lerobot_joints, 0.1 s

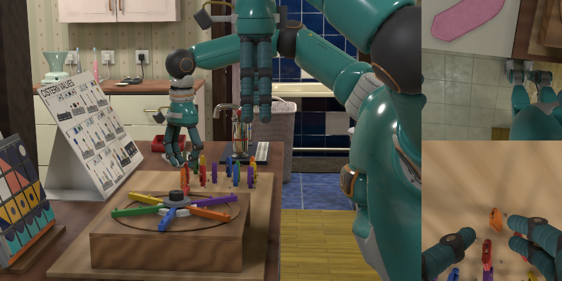R joints 141 87 -117 97 112 -80 73, 512 -359 85, -1 -1 -100, 74 -68 0, 31, tips 0 -25 146, 12 23 147, -12 24 146. L joints 169 94 -97 108 -48 116 -35, 344 296 324, 0 0 -100, 0 -100 0, 126, tips 0 75 145, 12 -74 147, -12 -74 147. Torso joints 393. Base. Camera 353 1223 466, 6 -98 -20, -100 -6 -2
{"right_j1.pos": 140.5, "right_j2.pos": 86.9, "right_j3.pos": -116.7, "right_j4.pos": 96.8, "right_j5.pos": 112.0, "right_j6.pos": -79.6, "right_j7.pos": 72.9, "right_grip.pos": 25, "right_thumb_x.pos": 0.0, "right_thumb_y.pos": -24.5, "right_thumb_z.pos": 145.7, "right_index_x.pos": 11.5, "right_index_y.pos": 23.3, "right_index_z.pos": 146.9, "right_middle_x.pos": -11.5, "right_middle_y.pos": 24.2, "right_middle_z.pos": 146.5, "left_j1.pos": 168.6, "left_j2.pos": 94.0, "left_j3.pos": -97.0, "left_j4.pos": 108.1, "left_j5.pos": -48.1, "left_j6.pos": 115.9, "left_j7.pos": -35.2, "left_grip.pos": 100, "left_thumb_x.pos": 0.0, "left_thumb_y.pos": 75.1, "left_thumb_z.pos": 145.4, "left_index_x.pos": 11.5, "left_index_y.pos": -74.1, "left_index_z.pos": 146.5, "left_middle_x.pos": -11.5, "left_middle_y.pos": -74.1, "left_middle_z.pos": 146.5, "t1.pos": 392.7, "forward.pos": 0.0, "left.pos": 0.0, "turn_left.pos": 0.0}

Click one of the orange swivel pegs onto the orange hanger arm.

{"right_j1.pos": 138.8, "right_j2.pos": 86.9, "right_j3.pos": -116.9, "right_j4.pos": 97.4, "right_j5.pos": 111.4, "right_j6.pos": -77.5, "right_j7.pos": 74.0, "right_grip.pos": 18, "right_thumb_x.pos": 0.0, "right_thumb_y.pos": -19.5, "right_thumb_z.pos": 145.7, "right_index_x.pos": 11.5, "right_index_y.pos": 17.2, "right_index_z.pos": 146.9, "right_middle_x.pos": -11.5, "right_middle_y.pos": 19.2, "right_middle_z.pos": 146.5, "left_j1.pos": 168.6, "left_j2.pos": 94.0, "left_j3.pos": -97.0, "left_j4.pos": 108.1, "left_j5.pos": -48.1, "left_j6.pos": 115.9, "left_j7.pos": -35.2, "left_grip.pos": 100, "left_thumb_x.pos": 0.0, "left_thumb_y.pos": 75.1, "left_thumb_z.pos": 145.4, "left_index_x.pos": 11.5, "left_index_y.pos": -74.1, "left_index_z.pos": 146.5, "left_middle_x.pos": -11.5, "left_middle_y.pos": -74.1, "left_middle_z.pos": 146.5, "t1.pos": 392.7, "forward.pos": 0.0, "left.pos": 0.0, "turn_left.pos": 0.0}
